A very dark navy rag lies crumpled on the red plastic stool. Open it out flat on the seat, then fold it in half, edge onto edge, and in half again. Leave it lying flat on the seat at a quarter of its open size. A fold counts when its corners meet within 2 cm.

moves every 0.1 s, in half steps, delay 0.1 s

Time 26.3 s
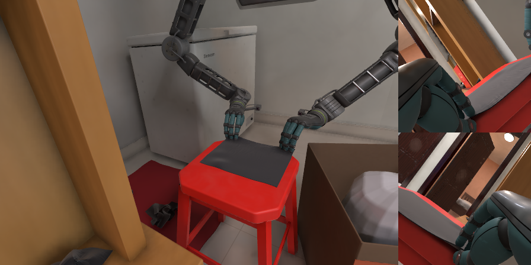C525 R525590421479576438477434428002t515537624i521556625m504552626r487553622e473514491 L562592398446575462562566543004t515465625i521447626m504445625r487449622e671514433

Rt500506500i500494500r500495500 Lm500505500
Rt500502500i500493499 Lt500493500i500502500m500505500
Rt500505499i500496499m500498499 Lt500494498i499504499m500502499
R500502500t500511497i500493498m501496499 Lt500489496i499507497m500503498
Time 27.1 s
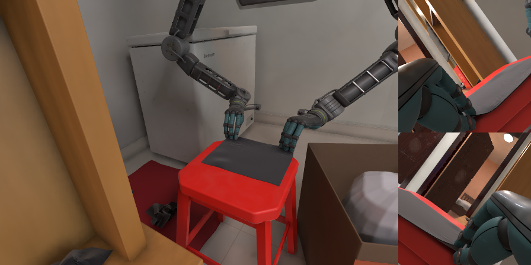C525 R524589421479575438477434428000t515537626i521552626m504549626r487546622e472514491 L561591398446575462562566543000t516462625i522449626m504449626r487453622e672514433

Rt501514495i499492497
R502502501t501515495i499491497 L500500500
R498482496509500497500t501516494m500494497 L499482494505500492500
R495456490519500493500i500490496e454470494 L495456490512498481500
R489442484525500490500 L489438484517500478500
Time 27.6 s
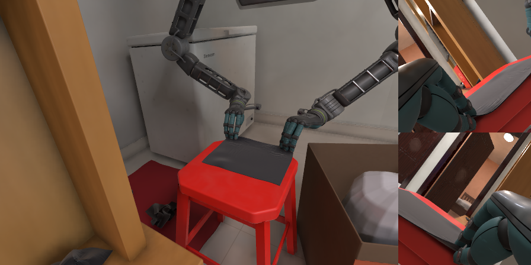C525 R524588421480577439476436427000t515537625i521552626m504548626r487546622e471514491 L561590398447577463563564544000t516462625i522450626m504450626r487453622e672513433

R485444476524498492500t501516495 L482440479516502479500
R482450472523500493500 L478448474512502481500e504472446
R480454461524500492500i498491497 L476454468513500480500e487458409
R475456451527500491500 L471456456516500475500
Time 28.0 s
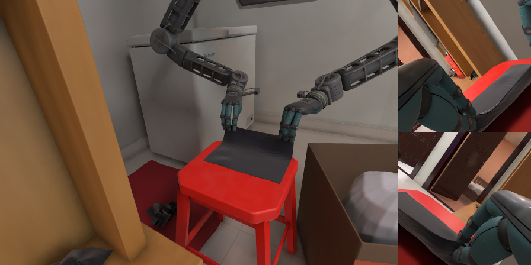C525 R522578417484587453473451417000t516539625i522552626m503548626r487546622e461506490 L559579394459587472571550549000t516462625i522450626m504451625r487453622e677510431

R467460441528500490500 L465462447520500472500
R461468435530500491500 L457470441520500472500
R458482433533500490500 L455484440521500471500
R459494431534500488500 L455494438521502471500e408430406
